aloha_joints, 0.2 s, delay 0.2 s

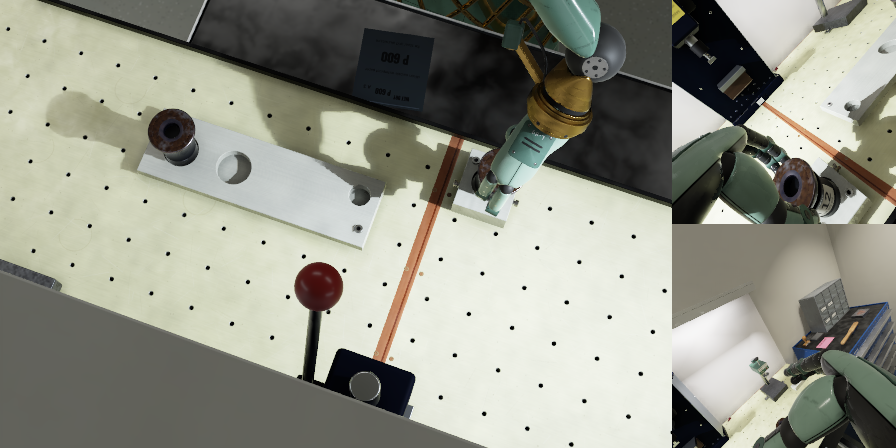R joints 158 17 78 114 82 45 -14, 338 111 440, 23 91 -36, 96 -28 -9, 81, tips 13 -10 103, 18 89 104, 3 90 105. L joints 119 31 -65 98 107 -57 -102, 286 509 87, 2 -12 -99, -81 -58 5, 44, tips 14 -5 104, 18 -62 105, 4 -62 105. Torso joints 774. Camera 573 786 1182, -9 -27 -96, -91 42 -3
[2.076, 0.534, -1.140, 1.703, 1.872, -0.987, -1.777, 0.55, 0.014, -0.005, 0.104, 0.018, -0.062, 0.105, 0.004, -0.062, 0.105, 2.765, 0.304, 1.357, 1.987, 1.438, 0.787, -0.238, 1.00, 0.013, -0.010, 0.103, 0.018, 0.089, 0.104, 0.003, 0.090, 0.105, 0.774]

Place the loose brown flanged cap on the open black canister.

[2.069, 0.394, -1.111, 1.887, 2.082, -0.918, -1.951, 0.65, 0.016, 0.000, 0.104, 0.017, -0.067, 0.105, 0.003, -0.066, 0.105, 2.765, 0.315, 1.354, 1.995, 1.435, 0.786, -0.239, 1.00, 0.013, -0.010, 0.103, 0.018, 0.089, 0.104, 0.003, 0.090, 0.105, 0.774]
